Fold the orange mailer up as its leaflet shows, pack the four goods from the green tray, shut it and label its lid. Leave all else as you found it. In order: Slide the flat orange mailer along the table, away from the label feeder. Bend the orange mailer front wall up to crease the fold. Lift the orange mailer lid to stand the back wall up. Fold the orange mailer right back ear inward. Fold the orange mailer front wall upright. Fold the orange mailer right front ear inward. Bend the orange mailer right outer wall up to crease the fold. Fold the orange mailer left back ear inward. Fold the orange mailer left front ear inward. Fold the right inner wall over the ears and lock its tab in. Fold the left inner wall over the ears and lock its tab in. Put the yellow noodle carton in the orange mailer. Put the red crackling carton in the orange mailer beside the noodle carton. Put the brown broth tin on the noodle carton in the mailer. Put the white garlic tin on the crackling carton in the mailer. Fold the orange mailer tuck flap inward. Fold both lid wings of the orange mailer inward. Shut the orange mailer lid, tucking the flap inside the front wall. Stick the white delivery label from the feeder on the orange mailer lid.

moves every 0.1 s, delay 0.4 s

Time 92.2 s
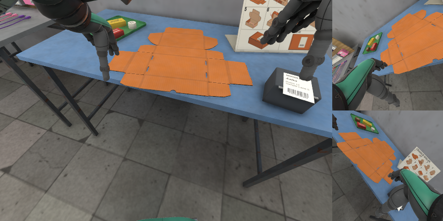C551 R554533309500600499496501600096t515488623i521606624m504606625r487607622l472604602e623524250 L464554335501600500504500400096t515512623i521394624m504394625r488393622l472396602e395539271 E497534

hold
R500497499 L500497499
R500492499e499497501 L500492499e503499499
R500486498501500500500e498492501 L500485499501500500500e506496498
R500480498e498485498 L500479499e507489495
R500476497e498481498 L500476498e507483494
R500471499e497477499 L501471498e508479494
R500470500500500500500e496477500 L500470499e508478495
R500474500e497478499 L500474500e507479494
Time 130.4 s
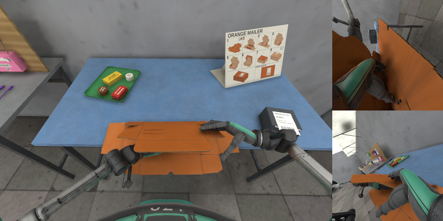C551 R541613305414533462455482587096t515488623i521606624m504607625r488607622l472604603e609583225 L490642323505563577400506501087t505502624i514400624m503401625r488399622l472400605e403594233 E500548

R500500502
hold
hold
Rr499499500l499502499
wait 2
R502501501
R502502501499500501500l500499500
R502502501r500499501
hold
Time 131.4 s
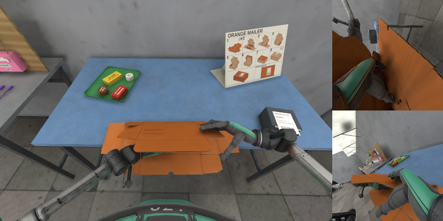C551 R541613305414532462454482587096t515488623i521606624m504607625r487607621l472605602e609583225 L490642323505563577400506501087t505502624i514400624m503401625r488399622l472400605e404594233 E500548

hold
Rl501498501
hold
Rr500499500
Rl500501500
R500495508496499500500
R501482523486499502500l499500500
R502472538479499505500l499500500
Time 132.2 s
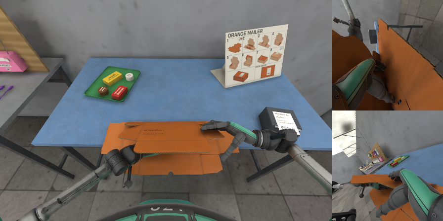C551 R542613305413532461455482587096t515488623i521606624m504607625r487607622l473603602e609583225 L490642323505563577400506501087t505502624i514400624m503401625r488399622l472400605e404594233 E500548

R502473549477499508500
R501480554478500510500l500500501
R500485557479501511500l501500500
R500490557479502512500
R499496558479504511500
R498503557478506510500r500501500l499502499
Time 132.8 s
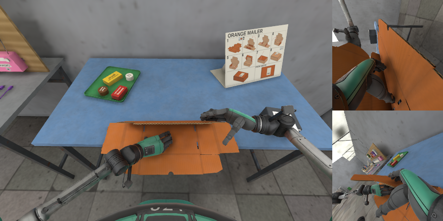C551 R542602320412513454454502589096t515488623i521606624m504607625r488607622l471605602e607584242 L490642323505563577400506501087t505502624i514400624m503401625r488399622l472400605e403594233 E500548

R498509554477507510500e473497541
R503514548478507509500e475493537
R513514539482506504500e482488532
R526513528487504496500
R540512515493502487500
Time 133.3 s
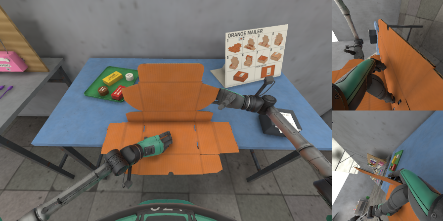C551 R542598348411479460456526586096t515488623i521606624m504607625r487607622l472604603e593585266 L490642323505563577400506501087t505502624i514400624m503401625r488399622l472400605e404594233 E500548

R544512504497499480500
R532512498500497477500
R515513494501496476500
R505515493502496475500
R503513493502496478500
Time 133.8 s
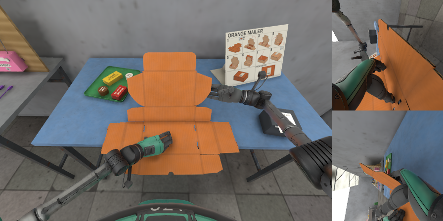C551 R554604362407475473464547580096t515488623i521606624m504607625r487607622l472605602e591577278 L490642323504563577400506501087t505502624i514400624m503401625r488399622l472400605e404594232 E500548

R502508497501498487500
hold
hold
hold
hold
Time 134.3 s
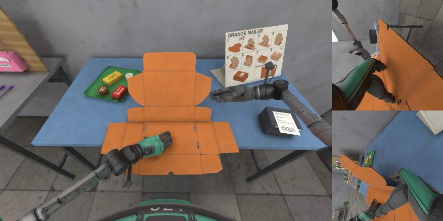C551 R560611358407513467479557580096t515488623i521606624m504607625r487607622l472605602e600573273 L490642323505563577400506501087t505502624i514400624m503401625r488399622l472400605e403594233 E500548

hold
Re495506500
Re491510499
hold
hold
hold
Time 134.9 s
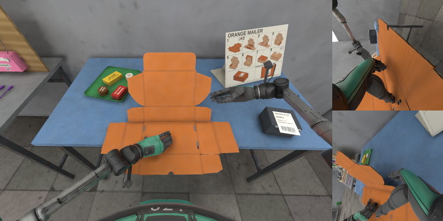C551 R560611358407514467480557580096t515488623i521606624m504607625r487607622l472605602e601573273 L490642323505563577400506501087t505502624i514400624m503401625r488399622l472400605e403594233 E500548

R499503502499499498500t500502501i500498501m500497500r500497500l500498501
R498505503498499497500t500503501m500498500r500494500l500496502
R497507504498499496500t500506502i500497501m500498501l500496502
R497507504498499496500t500504501i500497501m500496500r500498500l500498501
R497507504498498496500t500505500i500494500m500495500r500497500
R497507503498498497500t500504500i500495500r500496500l500498501
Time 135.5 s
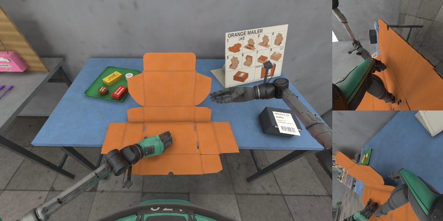C551 R560612358407515466481558579096t515488623i521606624m504606625r487607622l472604602e598576273 L490643323505563577400506501087t505502624i514400624m503401625r488399622l472400605e403594233 E500548

R497507503498499497500t500504500i500496500m500495500l500496502
R496507503498499496500i501500500m500498500r500494500l500494503
R493509501497497493500t500506501i500497501m500497500
R488513498496496491500t500503500i500496500m500496500
R483518492495494489500i500499500m500499500
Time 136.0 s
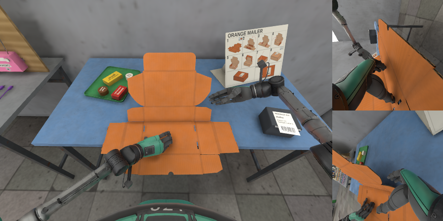C551 R558615359409520463482562577088t515496624i521598625m504600625r488599622l472600604e596574276 L490643323505563577400506501087t505502624i514400624m503401625r488399622l472400605e404594233 E500548

R480520484496493488500t500503500i500499500m500499500
R486516473501496491500t500498500i500501500
R496510463509499497500t500503500i500498500m500498500
R502506457519501502500t500498499i500499499
R501505455525502504500t500501500i500499500m500499500l500498501
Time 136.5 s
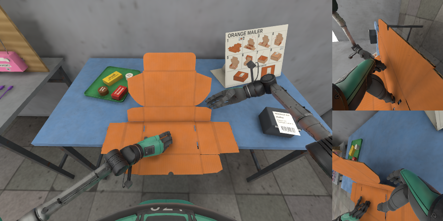C551 R554620357414528457486568572079t515501625i521594626m504595625r488594622l472595607e595574277 L490643323505563577400506501087t505502624i514400624m503401625r488399622l472400605e404594233 E500548

R496505456527504504500t500503500i500498500m500499500
R489506460527505504500t500499500m500498500l500501500
R479506470525506503500i500496500
R470507480522507502500
R463506491516507501500i500496501
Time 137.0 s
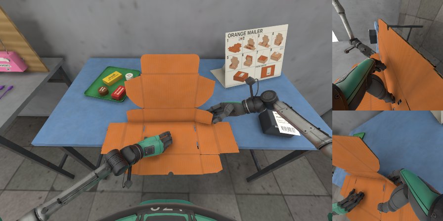C551 R550626337417543466489548587079t515501625i521596625m504595625r488594622l472594607e611578247 L490643323505563577400506501087t505502624i514400624m503401625r488399622l472400605e403594233 E500548

R459505499510506500500
R460504510506507500500i500497501
R464504519504508500500
R473503523500508499500
R482502523496507499500i501501500
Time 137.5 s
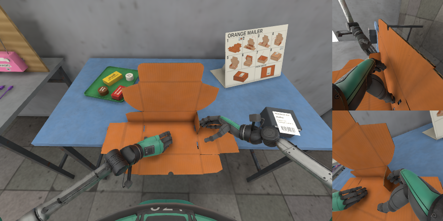C551 R537629326413550493499512599078t515501624i521593625m504593625r488594622l472594607e611581231 L490643324505563577400506501087t505502624i514400624m503401625r488399622l472400605e403594233 E500548

R492501516496505499500
Ri500502499
Rr500501500
R502501499500499499500
R507497488500494497500i500501500
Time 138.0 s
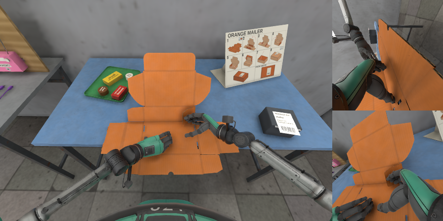C551 R523630335414551504511510599076t515501624i521591626m504593625r488593622l472594607e603589237 L490643323505563577400506501087t505502624i514400624m503401625r488399622l472400605e404594233 E500548

R512491476501490495500e530471498
R516482471501490491500e534464494
R517476472500493488500e529465490
R516471475499496485500
R515472478499497485500
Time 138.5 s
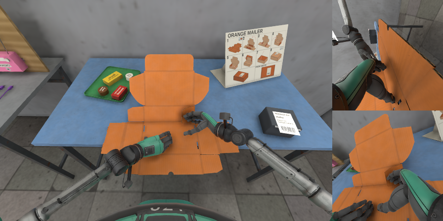C551 R525629332415553501508510599078t515501624i521593625m504593625r488594622l472594607e608584236 L490643323505563577400506501087t505502624i514400624m503401625r488399622l472400605e404594233 E500548

R510481487500498490500
R504493496500499496500
hold
hold
hold
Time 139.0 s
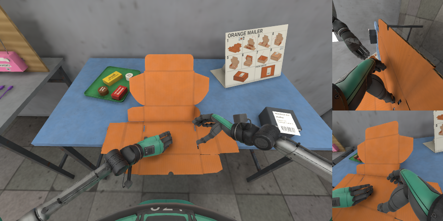C551 R532618319428569494501509600078t515501624i521593625m504593625r488594622l472594607e618570232 L490642323505563577400506501087t505502624i514400624m503401625r488399622l472400605e404594233 E500548

hold
Re497506496
Re490517489
Re483527483
Re477531481
Re473533481
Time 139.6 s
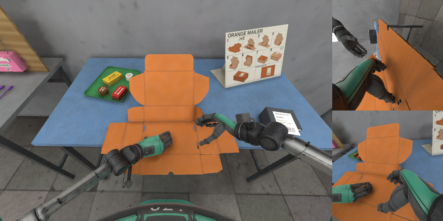C551 R533617317430572494500509600078t515501624i521593625m504593625r488594622l472594607e620567231 L490642323505563577400506501087t505502624i514400624m503401625r488399622l472400605e404594233 E500548

Re470533482
Re466532483
Re463530485
Re460528487
Re458527489
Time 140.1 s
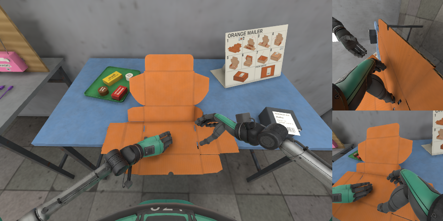C551 R533617317430571494500509600078t515501624i521593625m504593625r488594622l472594607e608583222 L490643323505563577400506501087t505502624i514400624m503401625r488399622l472400605e403594233 E500548

Re456524492
Re465517495
hold
R501501502
hold
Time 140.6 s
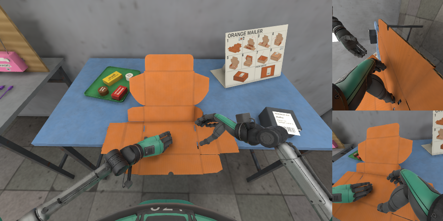C551 R533617317430571494500509600078t515501624i521593625m504593625r488594622l472594607e588597216 L490642323505563577400506501087t505502624i514400624m503401625r488399622l472400605e404594233 E500548

hold
hold
R498514485500489508500t500498500i500502500m500502500r500502500l500503499e504496490 L497507504493499503500
R496526467503480516500t500497500i500503500m500503500r500503500e505492478 L498500506489499504500
R496531454515482516500t500496500i500503500m500504500r500504500l500503498e492488456 L498498509484500504500
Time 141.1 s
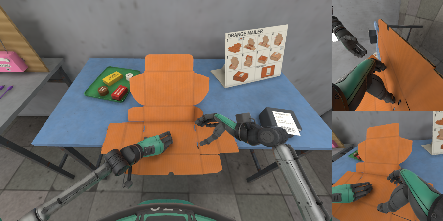C551 R533617317430571494500509600078t515501624i521593625m504593625r488594622l472594607e583599216 L490643323505563577400506501087t505502624i514400624m503401625r488399622l472400605e403594233 E500548

R496527452528491510500i500502500r500502500l500502499e474486441 L498499511480500503500t507503500
R496523456535501504500t500498500i500502500m500503500r500502500l500502499e459482437 L497500512477500503500
R496518463537507500500t500498500i500503500r500502500l500501500e460479446 L498501513475500502500
R496514471537510496500i500502500m500502500l500501499e464479458 L498500514474500502500i502502501
R496514476536511494500t500498500i500502500m500502500r500502500l500502499e465483470 L499500515474500502500
